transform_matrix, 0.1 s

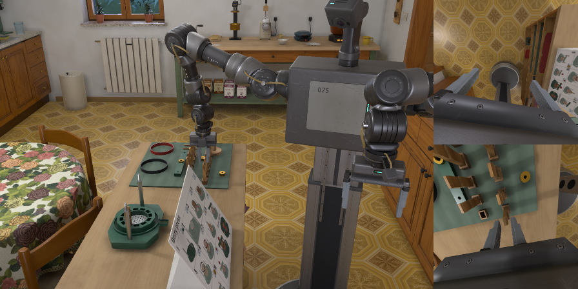R -33 -549 127, 0 0 -100, -26 97 0, 22. L 538 108 380, 0 0 -100, 0 -100 0, 110. Base. Camera 1434 46 932, -85 -31 -42, -33 94 -2
right matrix: -0.967 -0.256 0.002 -0.033 -0.256 0.967 -0.004 -0.549 -0.001 -0.005 -1.000 0.127; gripper: 0.022
left matrix: 1.000 0.004 -0.001 0.538 0.004 -1.000 0.002 0.108 -0.001 -0.002 -1.000 0.380; gripper: 0.110
base: 0.000 0.000 0.000

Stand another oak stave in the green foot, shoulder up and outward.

right matrix: -0.967 -0.256 0.002 -0.033 -0.256 0.967 -0.004 -0.549 -0.001 -0.004 -1.000 0.124
left matrix: 1.000 0.004 -0.001 0.538 0.004 -1.000 0.002 0.107 -0.001 -0.002 -1.000 0.380
